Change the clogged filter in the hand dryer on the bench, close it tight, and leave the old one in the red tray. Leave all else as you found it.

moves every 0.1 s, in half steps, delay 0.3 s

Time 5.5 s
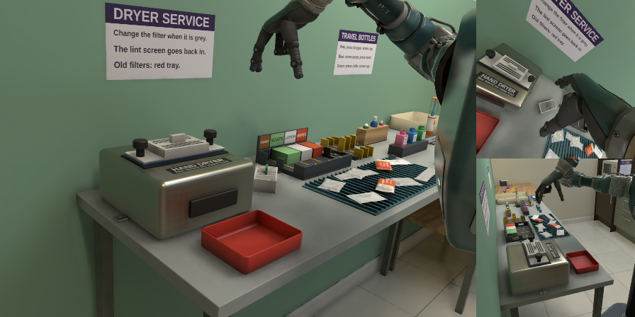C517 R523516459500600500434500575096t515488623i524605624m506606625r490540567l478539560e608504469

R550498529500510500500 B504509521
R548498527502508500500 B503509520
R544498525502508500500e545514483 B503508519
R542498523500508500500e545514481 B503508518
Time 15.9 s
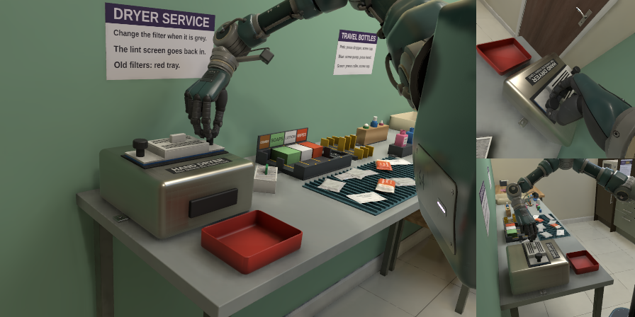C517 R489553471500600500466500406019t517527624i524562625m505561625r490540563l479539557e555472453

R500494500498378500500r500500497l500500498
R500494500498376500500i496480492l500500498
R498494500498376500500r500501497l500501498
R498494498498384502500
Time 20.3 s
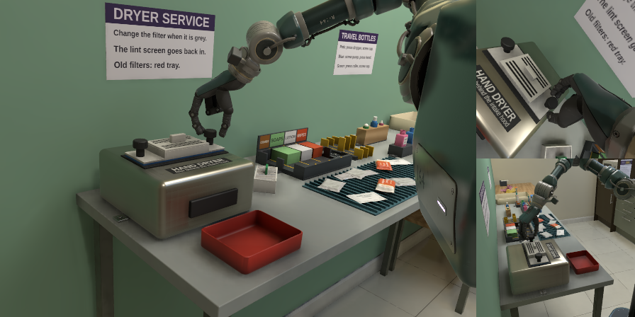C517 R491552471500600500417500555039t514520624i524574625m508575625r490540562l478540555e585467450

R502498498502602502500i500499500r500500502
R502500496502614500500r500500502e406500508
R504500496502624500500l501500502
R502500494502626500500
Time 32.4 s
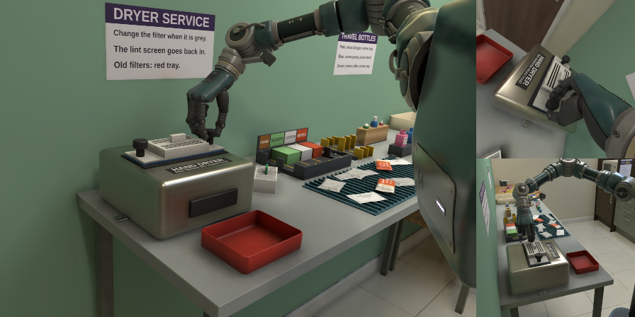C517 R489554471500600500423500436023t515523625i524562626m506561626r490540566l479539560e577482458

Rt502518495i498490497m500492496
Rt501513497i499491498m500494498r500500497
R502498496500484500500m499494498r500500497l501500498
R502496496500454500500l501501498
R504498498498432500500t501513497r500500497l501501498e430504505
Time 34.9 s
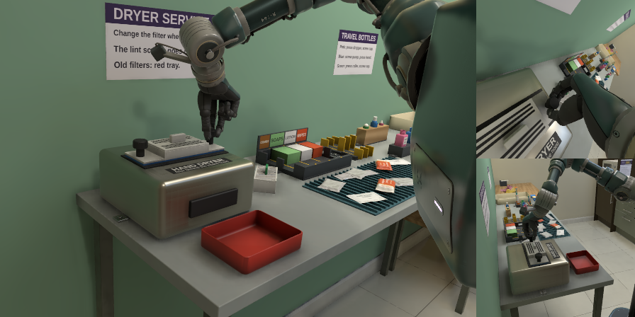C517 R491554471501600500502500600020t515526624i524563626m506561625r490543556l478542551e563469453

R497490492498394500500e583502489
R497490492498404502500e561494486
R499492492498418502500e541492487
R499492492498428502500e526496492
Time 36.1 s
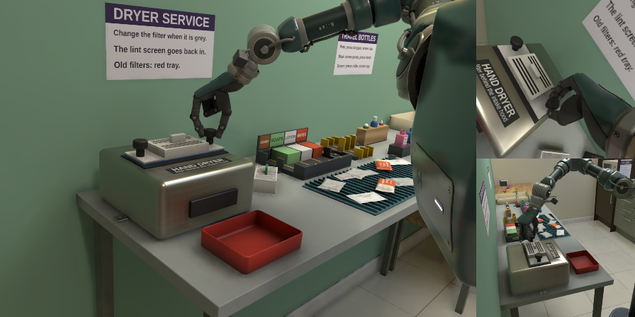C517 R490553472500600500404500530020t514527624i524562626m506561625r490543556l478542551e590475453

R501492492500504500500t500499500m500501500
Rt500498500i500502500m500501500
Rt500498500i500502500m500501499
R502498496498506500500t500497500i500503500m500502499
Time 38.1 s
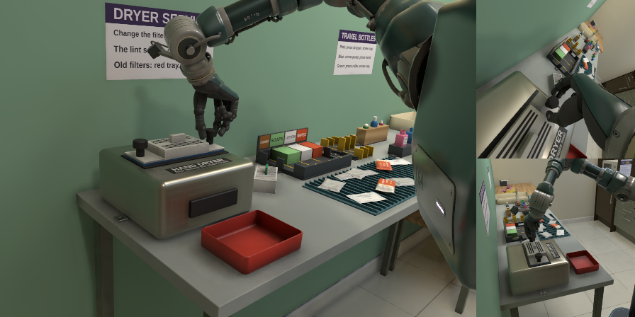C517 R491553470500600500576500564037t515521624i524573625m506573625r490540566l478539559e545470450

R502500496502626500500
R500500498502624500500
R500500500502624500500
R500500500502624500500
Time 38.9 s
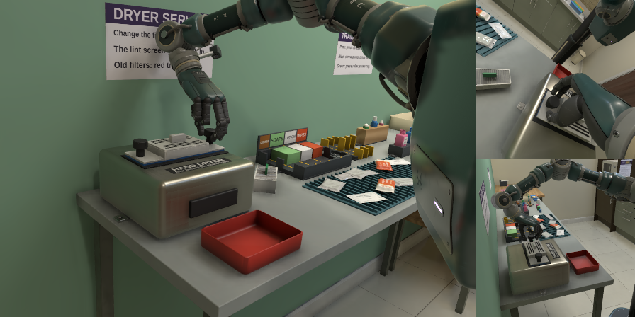C517 R489554470500600500540500408037t515521624i524573625m506573625r490540566l478539560e540480452

R502498498502614502500e618516524
R502498496502602502500
R500498494502590502500
R500500494502578500500
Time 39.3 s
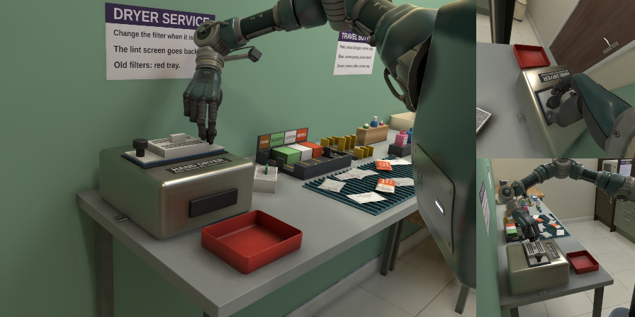C517 R490553471500600500468500405037t515521624i524573625m506572625r490540566l478539560e561481458

R500500496502552500500
R502498498
hold
hold
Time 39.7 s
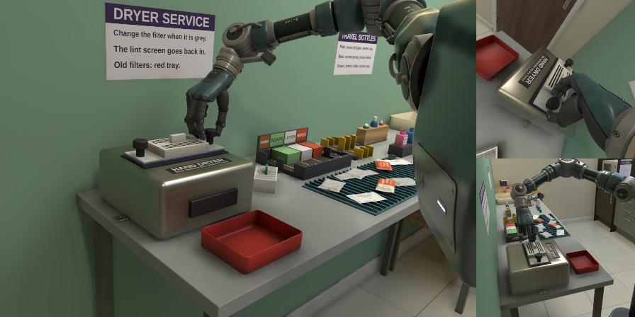C517 R490553471500600499424500435037t515521624i524573625m506572625r490540566l478539560e576481458

hold
Rt500504500i499496500m500495500
hold
Rt500504500i500496500m500495500
Rt500504500i500496500m500495500
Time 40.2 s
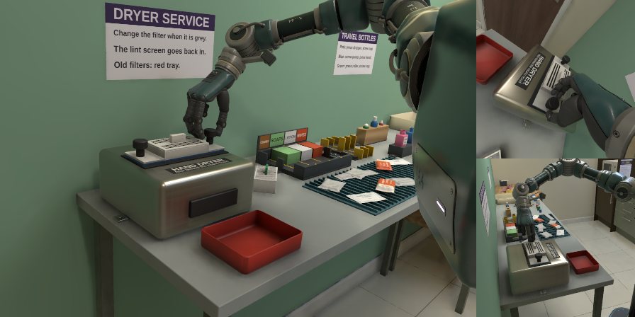C517 R489553471500600500423500436037t515521624i524573625m506573625r490540566l478539560e576481458

Rt500499500m500495500
Ri500496500m500495500
Ri500496500m500495500
Ri500496500m500495500
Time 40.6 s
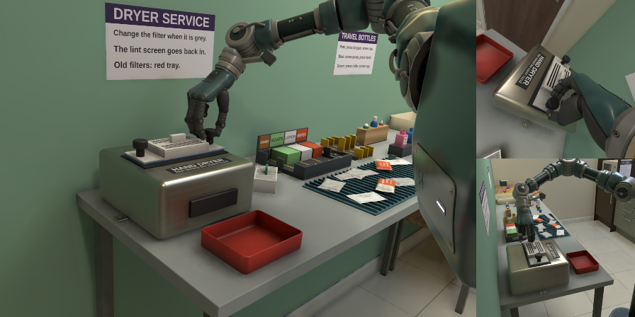C517 R490553471500600500423500436026t515525624i524567625m506565625r490540566l478539560e576481458

Ri500496500m500495500
Rt500501500i500501500m500499500
Rt500508499i500498499m500497498r500500499l500500499
Rt501515497i499495498m500494497r500500497l501500498
Rt501519495i499492497m500491495l501501497
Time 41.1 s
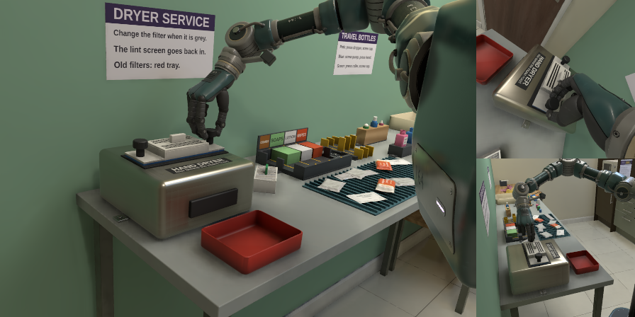C517 R489553471500600500423500436024t515523624i524563625m506560626r490540566l478539560e576481458

Ri498492498r500500497
R502498496500488500500t501515496i499492498m499491496r500500497l501501497
R502498496500458500500t501513497i499493498m499492497r500500497
R504498498498434500500i499493498r500500497l500500498e438516508
R504498498498418500500r500500497l500500498e403484494
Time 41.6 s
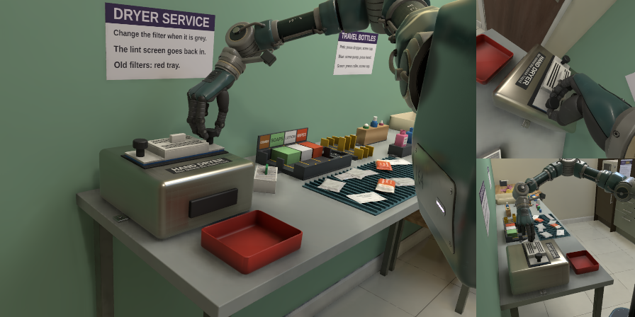C517 R489553471500600500425500434020t515526624i524563625m507560625r490540562l479540556e576481458

R504498496498398500500t501514497i499492498m500491497l500500498
R502498496498382500500t500515496i498490497m500490496r500501497l500501498
R504498496496374500500t500518495i498489497m500489495l500501498
R504496496498374500500
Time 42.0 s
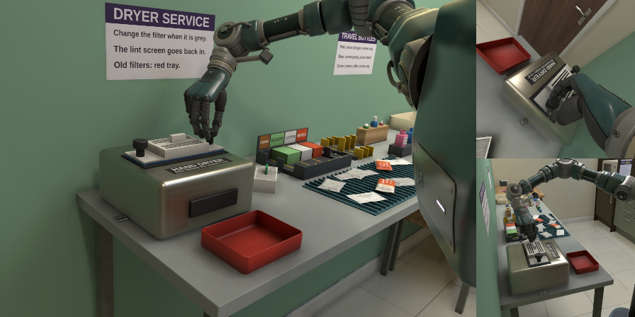C517 R489553471500600500470500404020t516527624i524563625m506560625r491540559l479540553e560480457

R504496496498374500500r499501499l500501499
R504496496498372500500
R504496496498372500500
R504494498500372500500r500502499
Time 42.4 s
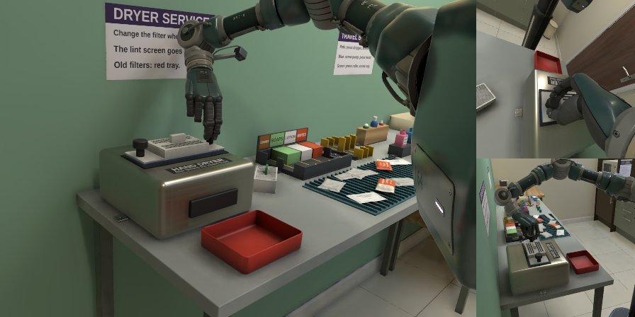C517 R489553470499600500554500416020t516527624i524563626m507560626r490541557l479541551e539480452

R504494498500372500500
R504494498500372500500
R502492498500372500500
R502492498498372502500e559472508
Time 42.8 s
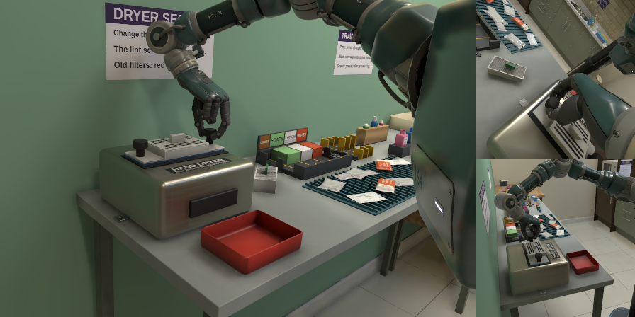C517 R490553470500600499599500489020t516527624i524563625m507560626r490543556l478542551e535474448

R502490498498372502500e577482517
R500490498498372502500
R500490496500372502500
R500490496500374504500
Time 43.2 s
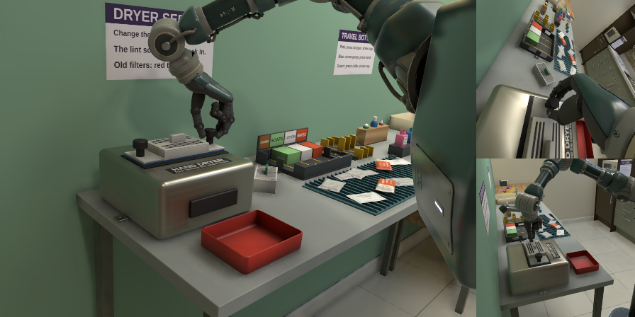C517 R491553470501600499579500561020t516527624i524563626m507560626r490543556l478542551e546468449

R498490496498380504500
R498490494498386502500e621540518
R497490492500390502500e602520501
R497490492500394502500e584504490
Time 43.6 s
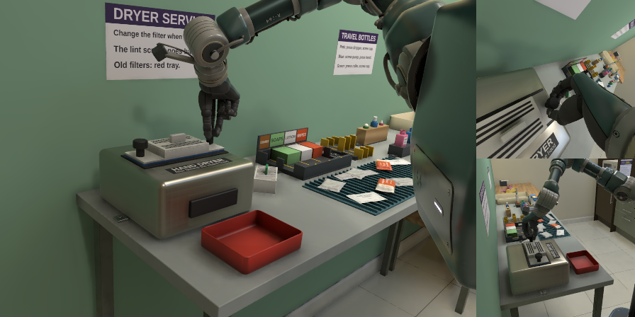C517 R491553471501600500504500600020t516527624i524563626m507560626r490543556l478542551e569472454

R497492492498402502500e563496486
R497492492498416502500e541492487
R499492490498428502500t499517495e525496490
R499492492498434502500e522512499
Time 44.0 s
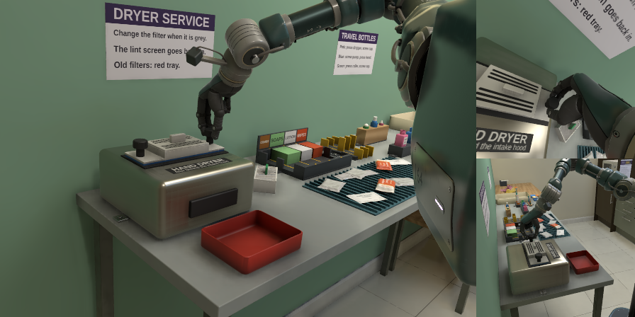C517 R491553472501600500430501571020t516527624i524563626m507560626r490543556l478542551e585474454

R499492492496448502500e516522505
R499492492498472502500
R499492492498490502500
hold
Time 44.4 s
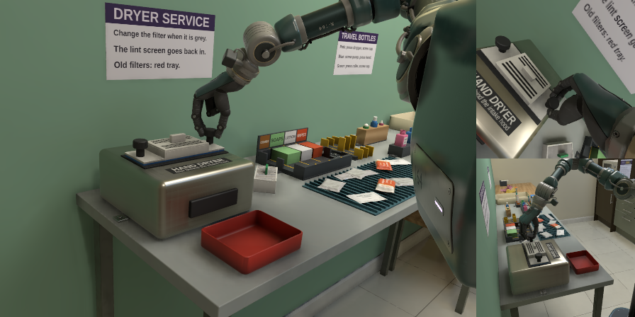C517 R491553472501600501407500537020t515527624i524563626m507561626r490543556l478542551e590475453

hold
R501492492500504502500t500513496i499492497m499492496
Rt500505499i500497499m500497499
R501492492500504500500t500499500i500501500m500501500
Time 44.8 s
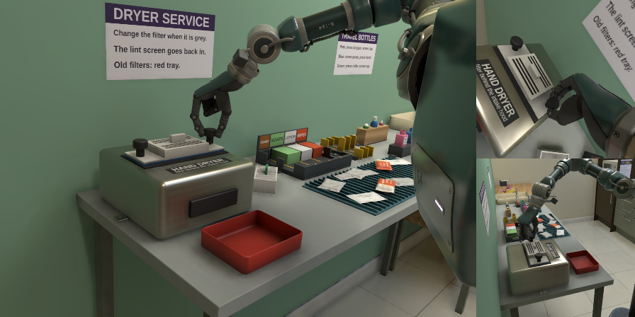C517 R490553472500600500404500529020t515527624i524563626m507561626r490543556l478542551e590475453

Rt500499500i500501500
R501494492498502502500t500498500i499502500m500501500
R500496494498506502500t500497500i499502500m500501499
R500498494498526502500t500494500i499506500m500506499r500499501l500499501
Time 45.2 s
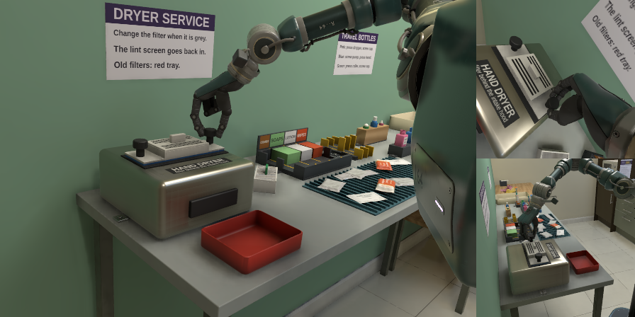C517 R491553472501600501405501531023t514526624i524565626m506563626r490543556l478542551e590474453

R502498494500550500500i500507500m500511498r500499502l500498504e486488499
R502498494502564500500t501497500r500498506l500499503
R502498498502572502500t501500500m500505500r500499504l501499506
R502498498502586502500m500500501r500499507l501499504
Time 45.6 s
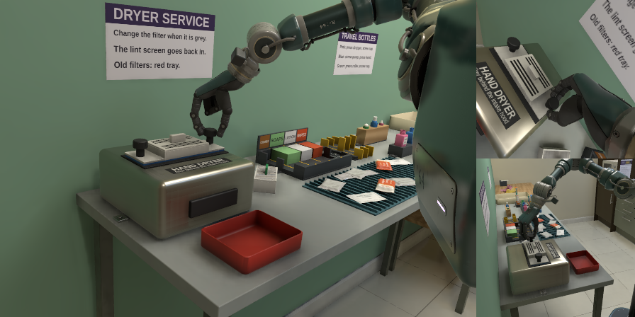C517 R491552472500600500409500542031t514522624i523569626m506567626r490543556l478541552e588472452

R502498498502600502500r500499505l501499504
R502498496502604502500m500499500l500500502e429526521
R502500496502600502500
R502500496502598500500r500500501l500500501
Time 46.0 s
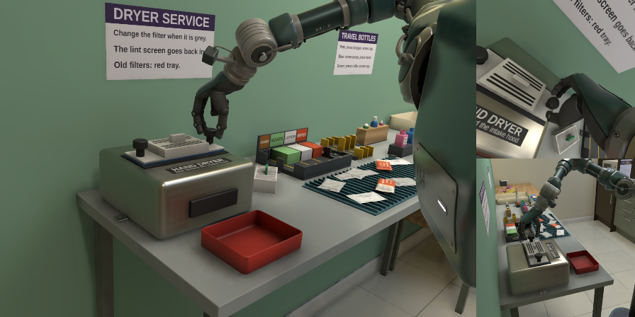C517 R491552471500600500444500583038t515521624i523573626m506574626r490541563l479539558e582477456

R502500496500608500500
R502500496500620500500
R502502494502626500500
R502502494502626500500
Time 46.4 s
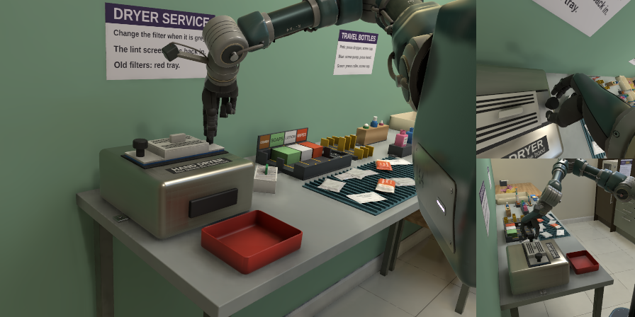C517 R491553471500600500511500599037t515521624i523573626m506573625r490540566l479539559e562473455

R502500496502626500500
R502500498502626500500
R502500498502626500500
R500500498500624500500
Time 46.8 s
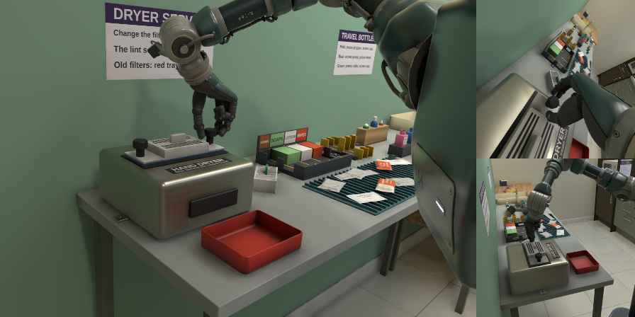C517 R490553470500600500589500546037t515521624i523573626m506573625r490540566l479539560e542471450

R500500498502624500500
R500500498502626500500
R500500498502626500500
R502500500502626500500
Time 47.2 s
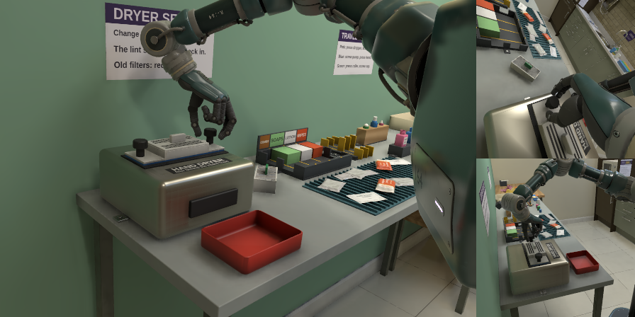C517 R490553470500600500596500472037t515521624i523573626m506573625r490540566l479539560e535477449

R502498500504624502500
R504498500504624502500
R504498498504620502500
R504498496502614502500e620514522
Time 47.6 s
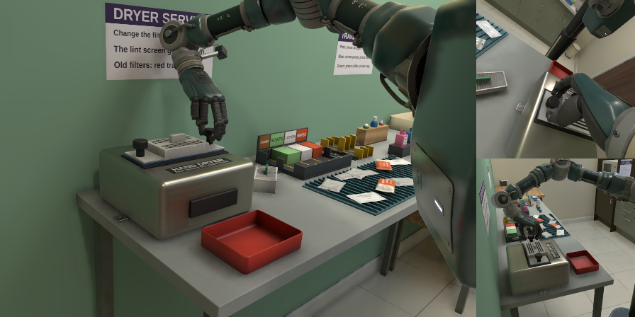C517 R489553471500600500529500404037t515521624i523573626m506573625r490540566l479539560e544481454

R502498496502600502500e613524517
R500498496502588502500
R500498496502578500500
R500498494500554500500
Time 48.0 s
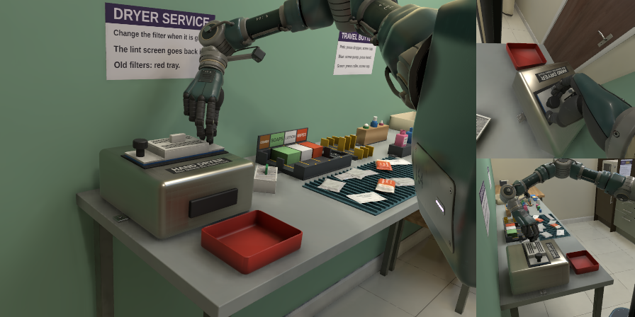C517 R490553471500600500460500408037t515521624i523573626m506573625r490540566l479539560e567483459

hold
hold
hold
hold
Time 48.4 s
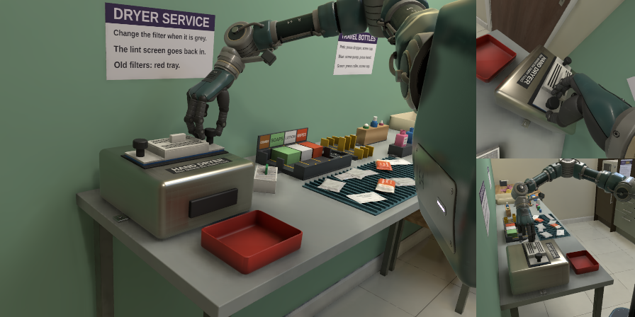C517 R490553471500600499423499436037t515521624i523573626m506573625r490540566l479539560e577482458

Rt500504500i500495500m500496500
Rt500505500i500494500m500495500
Ri500494500m500495500
Rt500504500i500494500m500495500
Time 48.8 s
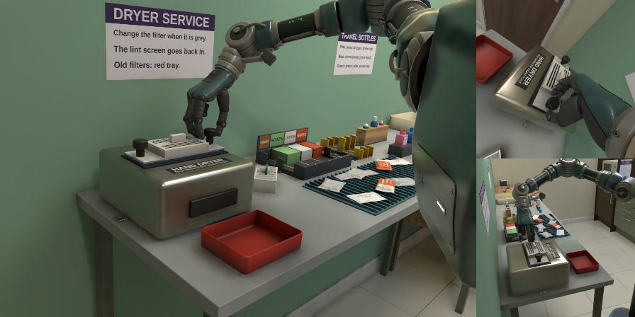C517 R489553471500600499423499436036t515521624i523572626m506572625r490540566l479539560e577482458

Rt500499500i500494500m500495500
Ri500494500m500495500
Ri500499500m500495500
Rm500495500
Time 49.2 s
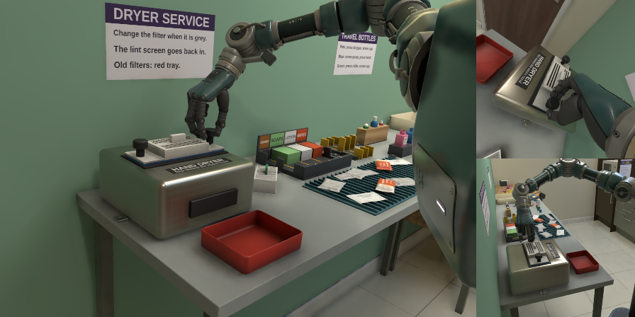C517 R490553471500600499423500436025t515524625i524564626m506566625r490540566l479539560e577482458

Ri500500499m500495500
Rt500502500i500497499m500499500
Rt500507499i500495499m500497499r500500499l500500499
Rt501512497i499493498m500495497r500500497l501500497
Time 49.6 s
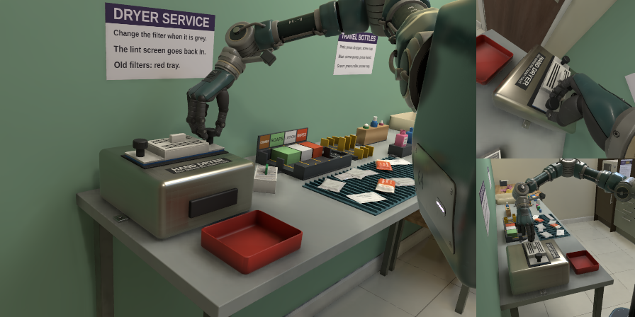C517 R489553471500600499423500436024t515523624i524563626m506561626r490540566l479539560e577482458

R504498498500490500500t501515496i499491497m499493496
R504498498500462500500t501514497r500500497
R504498498500438500500t501514497r500500497l501500497
R504498498498422500500t501516496i498490497m500492497e412486496
R504496496498404500500t501517495i498488496m500491496r500500497e377462482
